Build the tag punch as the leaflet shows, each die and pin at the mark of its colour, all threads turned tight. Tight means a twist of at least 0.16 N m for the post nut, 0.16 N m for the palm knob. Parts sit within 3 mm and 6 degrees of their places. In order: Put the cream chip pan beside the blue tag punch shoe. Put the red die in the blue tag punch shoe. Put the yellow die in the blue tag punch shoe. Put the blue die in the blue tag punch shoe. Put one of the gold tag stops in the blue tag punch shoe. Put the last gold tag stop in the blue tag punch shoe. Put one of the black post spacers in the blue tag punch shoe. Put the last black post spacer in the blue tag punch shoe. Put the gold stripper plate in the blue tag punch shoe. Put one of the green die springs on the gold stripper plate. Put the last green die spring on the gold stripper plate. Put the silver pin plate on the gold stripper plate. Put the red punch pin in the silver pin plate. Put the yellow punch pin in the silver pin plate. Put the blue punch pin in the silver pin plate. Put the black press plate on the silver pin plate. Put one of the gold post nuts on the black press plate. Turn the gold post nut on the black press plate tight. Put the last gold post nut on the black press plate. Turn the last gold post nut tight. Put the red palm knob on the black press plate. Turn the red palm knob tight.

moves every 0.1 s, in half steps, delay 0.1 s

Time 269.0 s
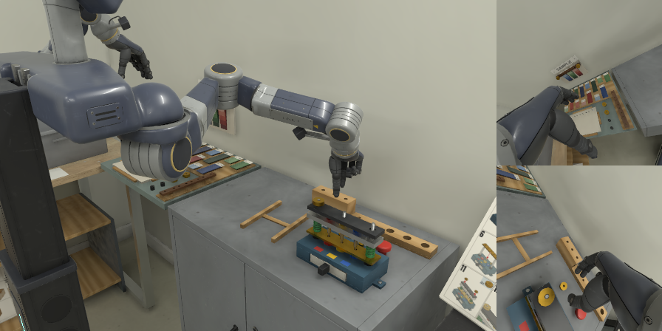C524 R555620482501600499527501596042t515518625i523575626m506576625r490541566l479539559e483554488 L412563560500600499445500416096t515512623i521394624m504394625r487393622l472396602e338560554

R520510508500466500500
R518514509500466500500
R517514507500464500500e539512479
R516516505502464499500
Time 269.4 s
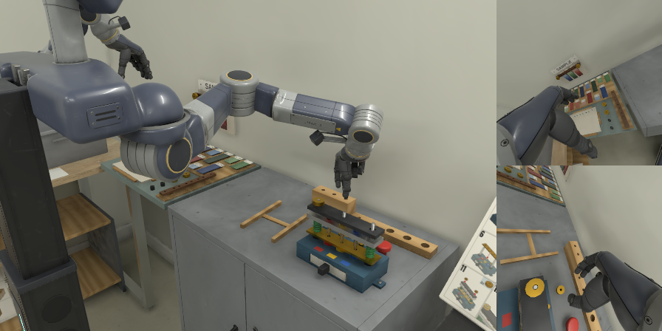C524 R559623485501600498499502600042t515518625i523575626m506576625r490541566l479539559e492558484 L412563560500600499445500416096t515512623i521394624m504394625r487393622l472396602e338560554

R514516506503466501500
R511520503500466500500
R508522503500464500500
R506522503500464500500
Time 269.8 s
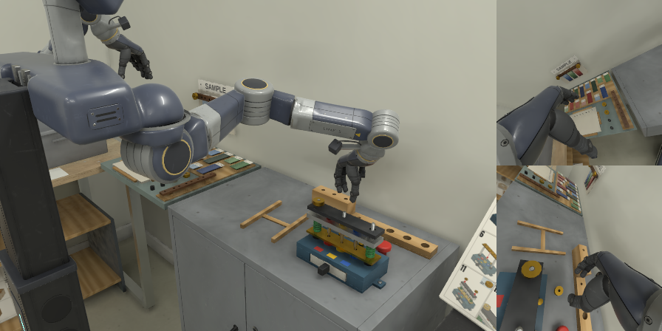C524 R562626486501600499475501597042t515518625i523575626m506576625r490541566l479539559e500562479 L412563560500600499445500416096t515512623i521394624m504394625r487393622l472396602e338560554

R505530502502468499500
R504558500502480499500e524532481
R504584498e520542483
R502586499
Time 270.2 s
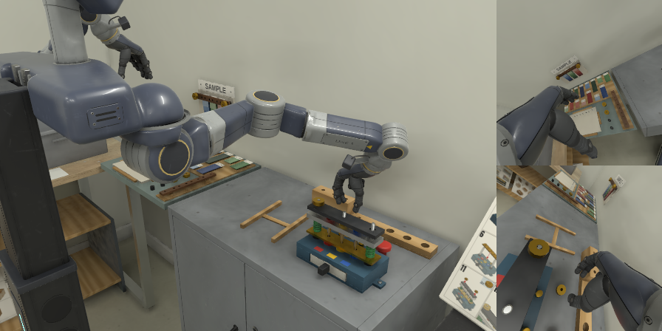C524 R564637487501600499453501589042t515518625i523575626m506576625r490541566l479539559e506568475 L412563560500600499445500416096t515512623i521394624m504394625r487393622l472396602e338560554

R501574497
R499554498
R499534498
R498516496
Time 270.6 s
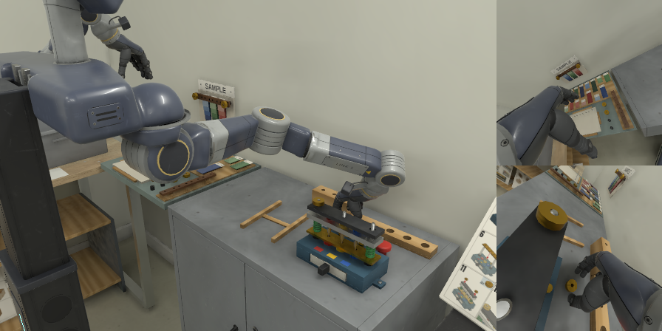C524 R564652487501600499454501589042t515518625i523575626m506576625r490541566l479539559e508577472 L412563560500600499445500416096t515512623i521394624m504394625r487393622l472396602e338560554

hold
hold
hold
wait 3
R501502502
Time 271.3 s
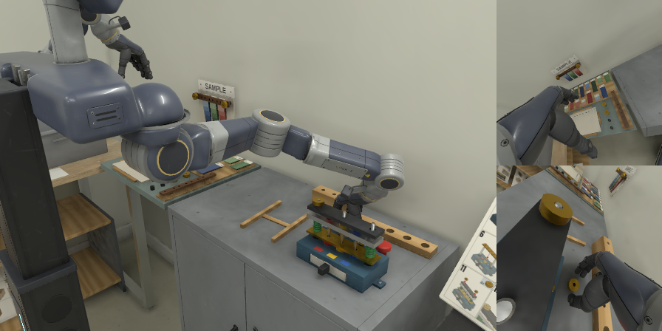C524 R564654487501600500454501589042t515518625i523575626m506576625r490541566l479539559e508579472 L412563560500600499445500416096t515512623i521394624m504394625r487393622l472396602e338560554

R502506508
R503514505501500502500
R501520502
R499520498
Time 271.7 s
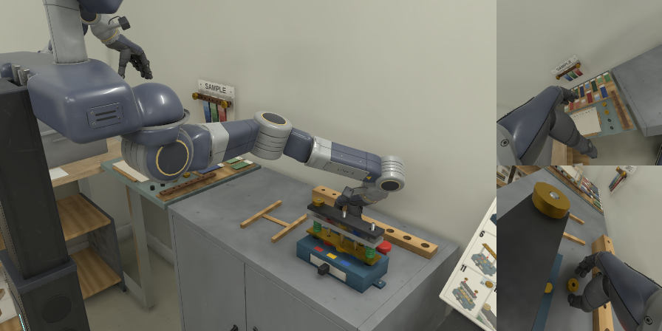C524 R565656489501600500454500589042t515518625i523575626m506576625r490541566l479539559e509580471 L412563560500600499445500416096t515512623i521394624m504394625r487393622l472396602e338560554

R499516498
R499510498500500500500
R499506498
hold
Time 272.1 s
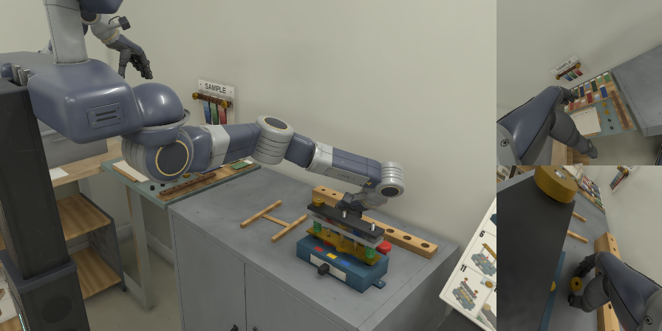C524 R565660489500600500454500589042t515518625i523575626m506576625r490541566l479539559e510582469 L412563560500600499445500416096t515512623i521394624m504394625r487393622l472396602e338560554

R498500496
Rt500504500i500495500m500496500
Rt500505500i500494500m500495500
Rt500505500i500494500m500495500
Rt500505500i500494500m500495500
